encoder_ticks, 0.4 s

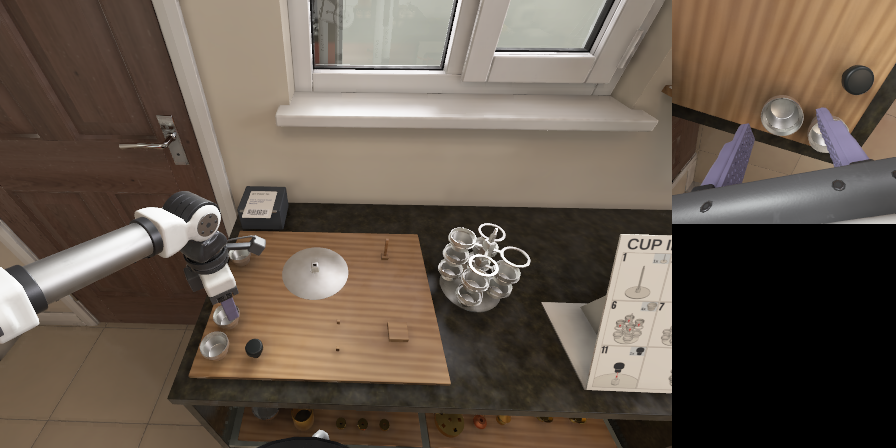R joints -71 103 99 119 83 76 28, 659 95 94, 1 0 -100, -96 -28 -1, 64. Torso joints 643. Base. Head -15 43. Camera 250 -21 640, 71 -19 -68, -26 -97 0
1241,3224,3175,3398,2989,2907,2365,64,643,0,0,2048,1876,2537

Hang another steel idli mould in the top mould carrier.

1233,3212,3197,3390,3011,2895,2374,64,643,0,0,2048,1876,2537
